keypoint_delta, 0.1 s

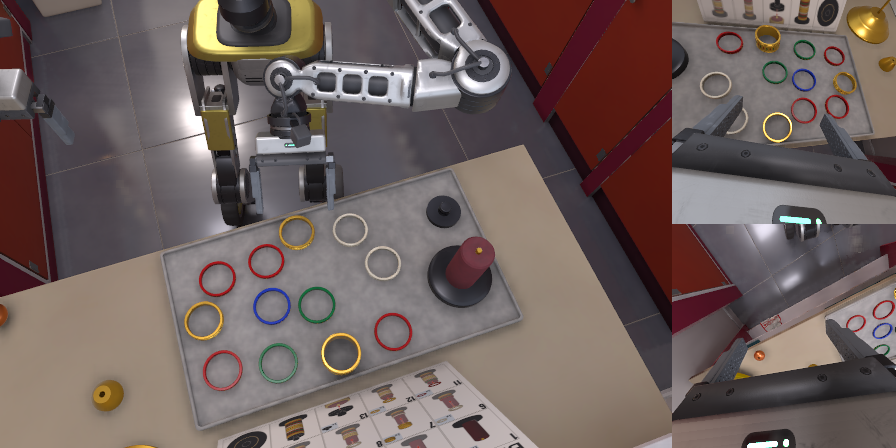R -452 647 417, 0 100 0, 100 0 4, 110. L -61 783 373, 4 71 -71, -100 0 -6, 109. Base. Camera 1738, 1 92 39, 100 -1 0

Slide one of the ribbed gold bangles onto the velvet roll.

L500511500530500502470500498 B500500500
